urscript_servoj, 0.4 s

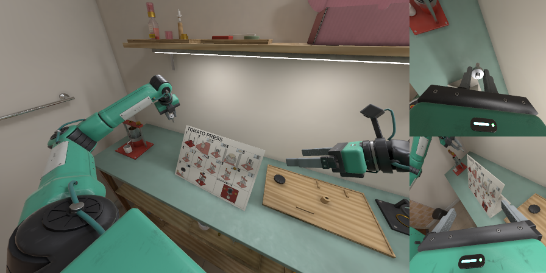R joints 57 24 -30 119 -96 87 12, 510 -16 384, 13 81 -58, 91 -33 -25, 110. L joints 60 75 -41 98 -115 94 83, 593 588 304, 36 24 -90, 88 -40 25, 27. Torso joints 630. Base. Camera 128 51 657, 67 45 -58, 56 -83 0
servoj([0.9864, 0.4165, -0.5207, 2.0820, -1.6768, 1.5141, 0.2156]) # right
rq_move(0) # right
servoj([1.0461, 1.3073, -0.7108, 1.7181, -2.0101, 1.6408, 1.4482]) # left
rq_move(193) # left
set_torso([0.630])
set_base([0.000, 0.000, 0.0000])

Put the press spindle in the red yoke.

servoj([0.9844, 0.4187, -0.5184, 2.0813, -1.6747, 1.5136, 0.2127]) # right
servoj([1.0484, 1.3045, -0.7113, 1.7189, -2.0128, 1.6444, 1.4497]) # left
rq_move(216) # left
set_base([-0.032, 0.111, -0.0011])
